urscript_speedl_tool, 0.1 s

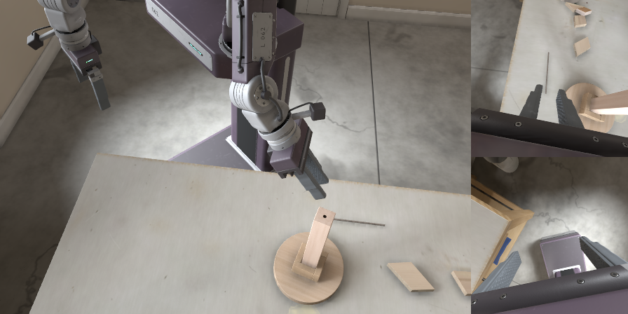R -349 756 790, 0 100 0, -60 0 80, 110. L 172 751 503, 54 82 -20, -27 -6 -96, 28. Camera 861, 0 79 61, 100 0 0

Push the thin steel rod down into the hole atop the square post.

speedl(in_tool([0.000, 0.000, 0.000, 0.00, 0.00, 0.00]), a=5) # right
rq_move(0) # right
speedl(in_tool([0.065, -0.047, 0.094, 0.08, -0.71, -0.13]), a=5) # left
rq_move(190) # left
